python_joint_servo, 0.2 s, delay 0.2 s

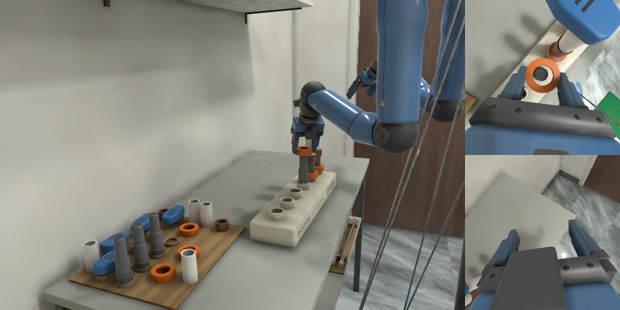R joints 24 -3 131 0 -83 0, 489 -398 348, 65 -29 -71, -40 -91 0, 94. L joints -17 -10 119 10 -84 160, 433 68 213, 36 -28 -89, -62 -79 0, 58. Torso joints 802. Base. Camera -314 1080 542, 71 -65 -27, -68 -73 -5
right.servo_j([0.421, -0.059, 2.285, 0.003, -1.442, -0.004])
right.gripper.move(0.094)
left.servo_j([-0.300, -0.172, 2.079, 0.166, -1.462, 2.798])
left.gripper.move(0.058)
torso.move(0.802)
base.move(0.000, 0.000, 0.000)

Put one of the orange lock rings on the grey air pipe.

left.servo_j([-0.298, -0.193, 1.966, 0.172, -1.321, 2.771])
left.gripper.move(0.048)
